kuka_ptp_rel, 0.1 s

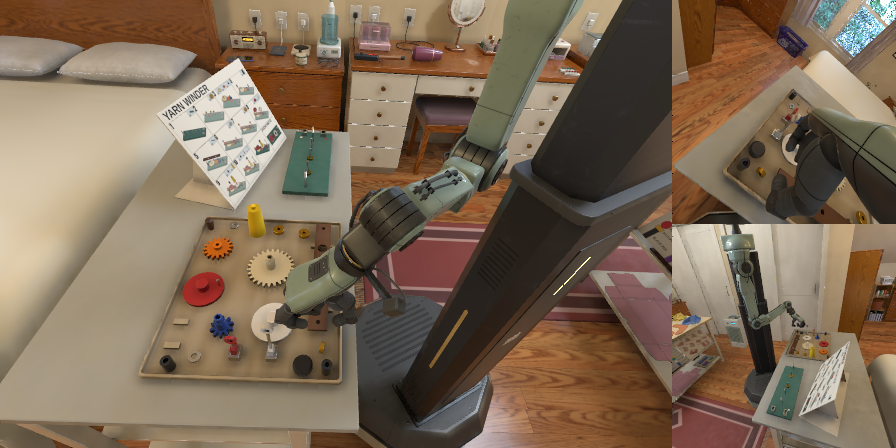R joints -113 -5 114 -21 -87 44, -30 401 96, -5 -12 -99, 40 91 -13, 26, tips 22 24 130, 22 86 131, 8 52 90, -13 48 80. Torso joints 713. Base. Camera -282 526 630, 62 -35 -70, -45 -89 5

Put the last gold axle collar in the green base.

PTP_REL {A1 -0.10, A2 -0.13, A3 -0.72, A4 -0.06, A5 0.76, A6 0.39}
GRIP(14.7)
SET_thumb({thumb_x 0.4, thumb_y 1.6, thumb_z 0.4})
SET_index({index_x -0.5, index_y 2.3, index_z 0.0})
